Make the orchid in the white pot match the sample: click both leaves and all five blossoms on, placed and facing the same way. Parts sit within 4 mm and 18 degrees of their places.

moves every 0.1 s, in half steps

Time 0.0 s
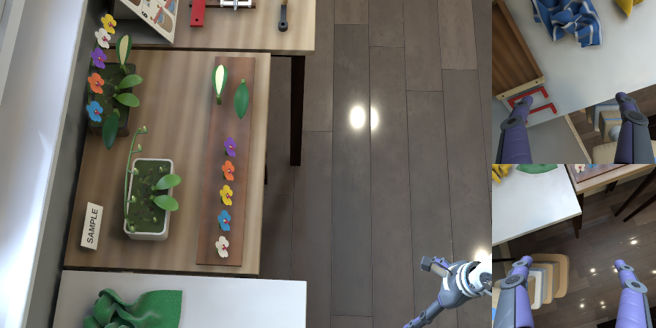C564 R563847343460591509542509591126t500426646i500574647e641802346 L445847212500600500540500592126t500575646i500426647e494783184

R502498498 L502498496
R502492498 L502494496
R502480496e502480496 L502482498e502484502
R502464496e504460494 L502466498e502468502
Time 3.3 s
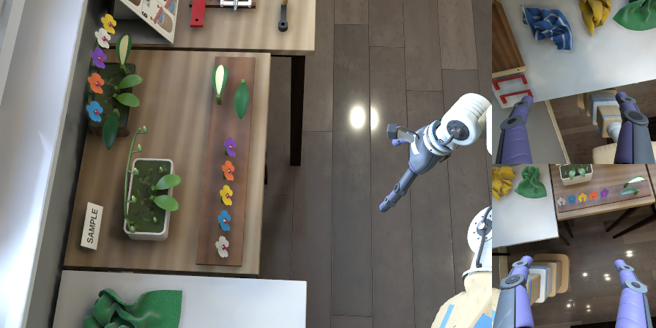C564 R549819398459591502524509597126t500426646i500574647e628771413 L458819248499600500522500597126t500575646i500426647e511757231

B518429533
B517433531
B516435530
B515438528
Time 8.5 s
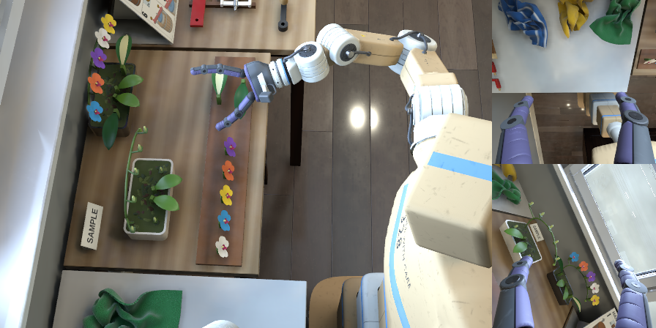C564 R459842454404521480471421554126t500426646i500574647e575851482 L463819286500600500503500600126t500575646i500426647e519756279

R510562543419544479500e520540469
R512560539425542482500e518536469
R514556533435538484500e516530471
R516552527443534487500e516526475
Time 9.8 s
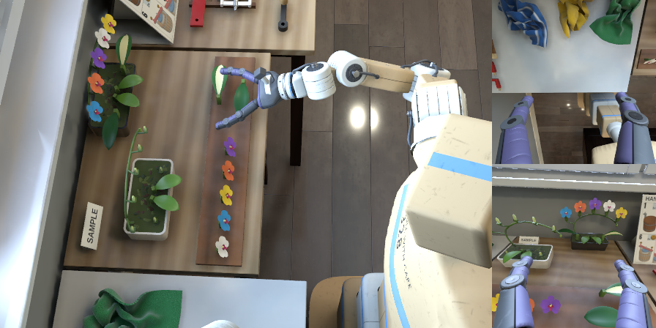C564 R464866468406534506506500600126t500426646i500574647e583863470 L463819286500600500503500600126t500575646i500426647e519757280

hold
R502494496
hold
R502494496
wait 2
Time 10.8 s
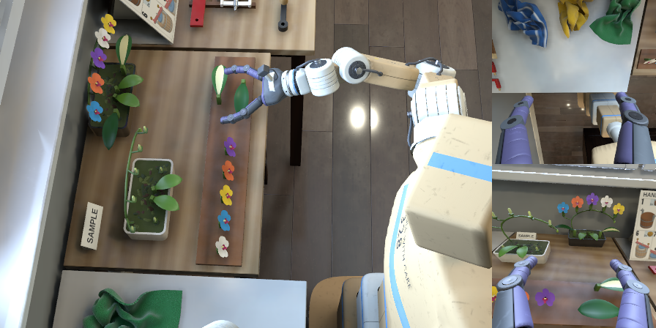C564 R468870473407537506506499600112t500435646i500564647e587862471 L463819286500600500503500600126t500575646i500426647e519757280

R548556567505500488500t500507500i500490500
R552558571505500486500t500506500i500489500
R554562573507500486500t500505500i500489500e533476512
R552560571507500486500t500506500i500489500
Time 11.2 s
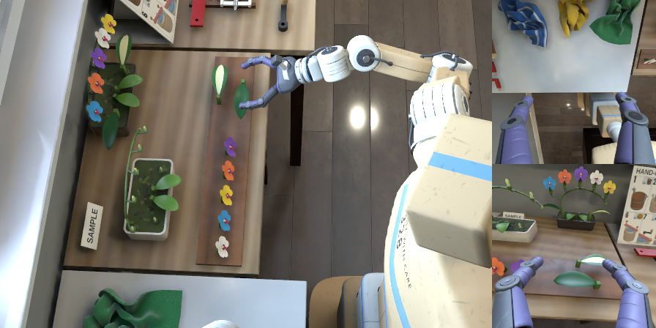C564 R478883488411545507505494600092t500443646i500552647e596857473 L463819286500600500503500600126t500575646i500426647e519757280

R550558569505502488500t500507500i500489500
R546550563505502488500t500508500i500489500
R535538548505502490500t500508500i500489500
R524524531t500508500i500488500
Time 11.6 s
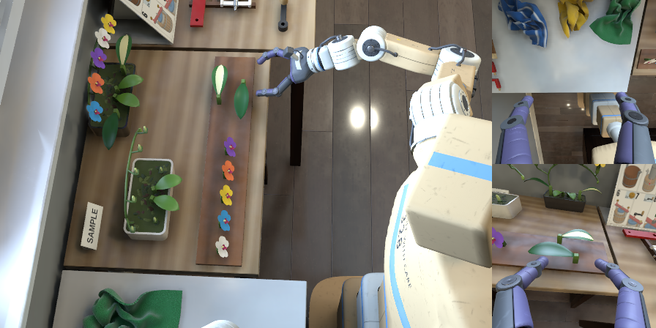C564 R487895501415552510505491599071t500452646i500540647e599854474 L463819286500600500503500600126t500575646i500426647e519757280

R515512517502500496500t500508500i500488500
Rt500508500i500487500
Rt500511500i500487500
Rt500512500i500494500
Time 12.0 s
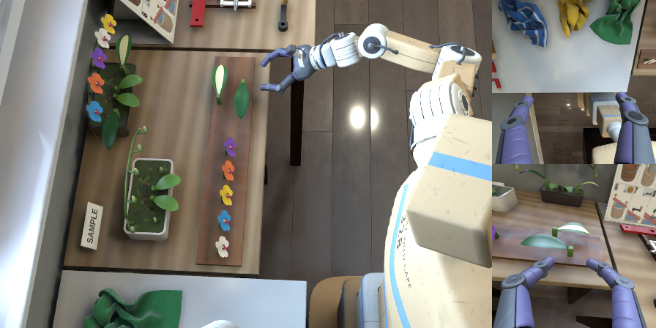C564 R489897504416553510505490599047t500462647i500525647e599854475 L463819286500600500503500600126t500575646i500426647e519757280

Rt500512499i500494499
Rt500513499
R498504496t500502499i500494498
R492516496t500504499i500489497
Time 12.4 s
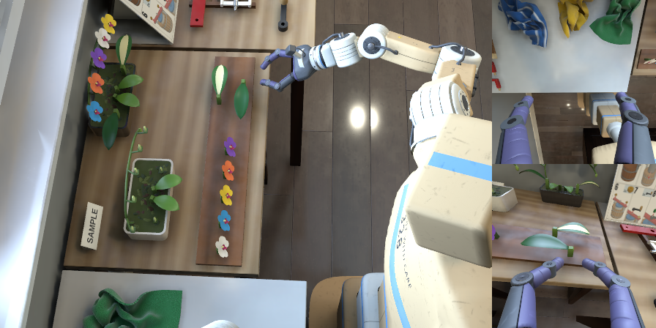C564 R489897504416553510505490599027t500476646i500520646e599854474 L463819286500600500503500600126t500575646i500426647e519757280

R482528495500502500500t500501500i500499500
R474538494t500507499i500495499
R466536494t500503501i500505502
R460522496t500501500i500499500
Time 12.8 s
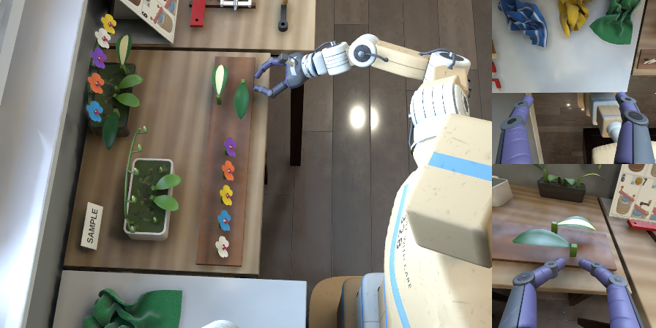C564 R483905503416553511506490599018t500480645i500515645e593858473 L463819286500600500503500600126t500575646i500426647e519757280

R460508498t500500501i500504501
R466500500i500503501
R476498501
hold
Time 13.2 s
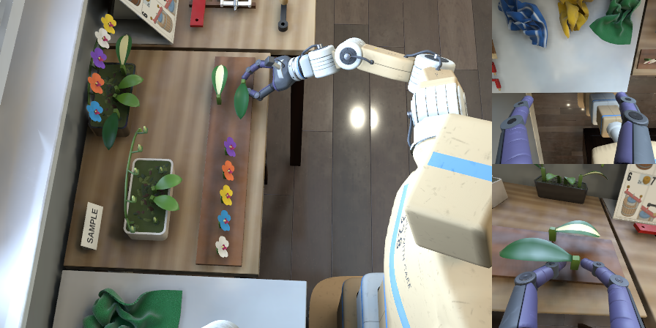C564 R476907503416553511506490599022t500480646i500518647e586860474 L463819286500600500503500600126t500575646i500426647e519757280

hold
hold
hold
Rt500505500i500495500
hold
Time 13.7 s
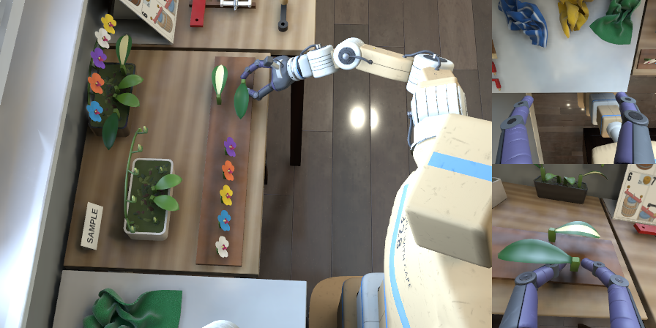C564 R475907503416553511506490599021t500481646i500518647e585860474 L463819286500600500503500600126t500575646i500426647e519757280

Rt500505500i500494500
Rt500505500i500494500
Rt500505500i500500499
Rt500505500i500500499
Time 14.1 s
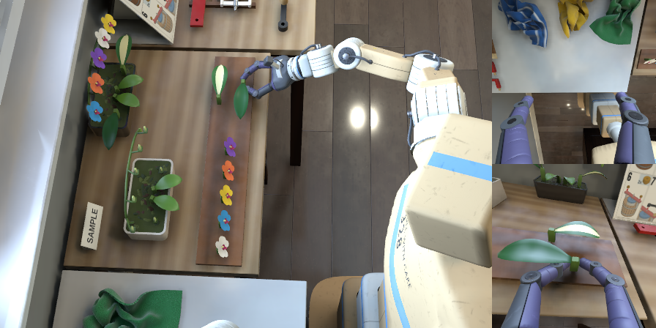C564 R475907503416553511506490599012t500487646i500515648e585860474 L463819286500600500503500600126t500575646i500426647e519757280

Rt500502499i500493498
Rt500506497i500485495
R502496500500502502500t500509495i500479492
Rt500511495i500479491
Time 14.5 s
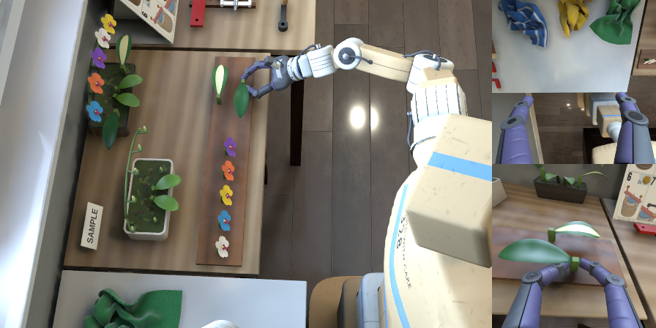C564 R475907503416553511507490599009t500488646i500513647e585860473 L463819286500600500503500600126t500575646i500426647e519757280

R502490496
R502482496t500511495i500481492
R502474498
R500468498
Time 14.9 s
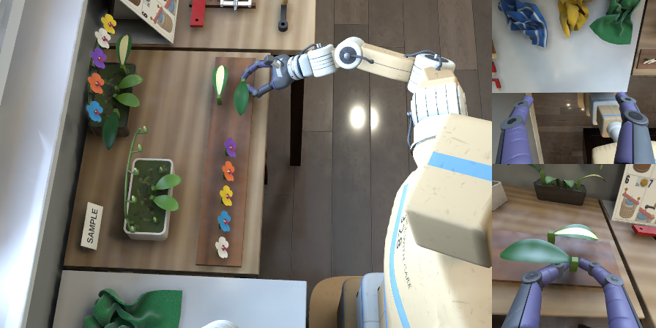C564 R475904503416553511507490599008t500488646i500512647e586859474 L463819286500600500503500600126t500575646i500426647e519757280

R502468498
R502468498
R502472500
hold
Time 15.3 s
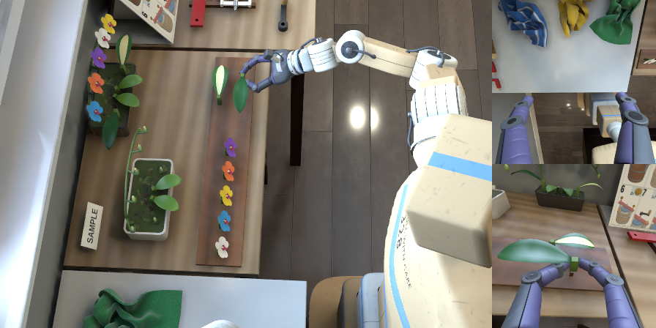C564 R475899503416553511507490599008t500488646i500513647e587858475 L463819286500600500503500600126t500575646i500426647e519757280

R502494498
hold
hold
R502478498e499486512
R500458496e501480516
